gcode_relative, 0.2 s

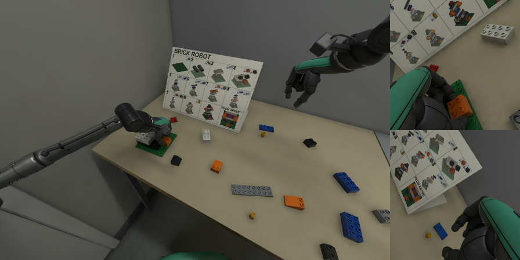R 488 -307 243, 0 -1 -100, 100 10 0, 15, tips 15 25 125, 15 68 125, 6 44 75, -10 40 67, -22 39 60. L 527 101 30, -1 -2 -100, -90 43 0, 14, tips 15 -27 124, 15 -68 125, 6 -45 63, -10 -43 56, -22 -42 51. Base. Head -2 40. Camera 124 -3 485, 71 -3 -71, -4 -100 0

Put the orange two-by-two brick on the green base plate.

T1 G91 G1 X0.0 Y0.0 Z0.0 A0.0 B0.0 C0.0 S15.7
T2 G91 G1 X0.1 Y-0.2 Z-1.9 A0.0 B0.0 C0.0 S0.0
